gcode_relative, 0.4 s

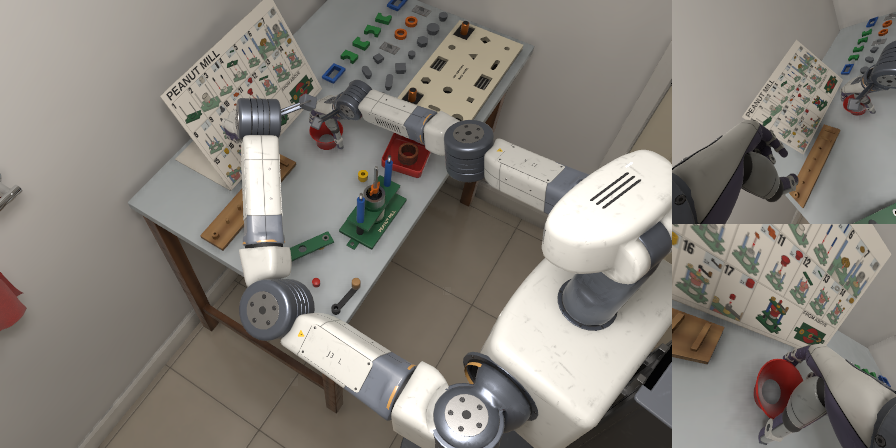R 815 -234 42, 0 0 -100, 99 -15 0, 96, tips 15 -11 123, 24 105 124, 6 105 125, -10 40 66, -21 39 60. L 727 45 303, 0 1 -100, -94 33 0, 15, tips 15 -25 125, 15 -68 125, 6 -43 74, -10 -40 66, -21 -40 59. Base. Camera 45 480 1268, 38 -36 -85, -71 -70 -2

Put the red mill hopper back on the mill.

T1 G91 G1 X0.0 Y0.0 Z0.0 A0.0 B0.0 C0.0 S79.4
T1 M100 (thumb) 0.0 7.1 0.4
T1 M100 (index) -0.4 -5.6 0.8
T1 M100 (middle) 0.0 -10.2 0.0
T2 G91 G1 X0.0 Y0.0 Z0.0 A0.0 B0.0 C0.0 S15.6
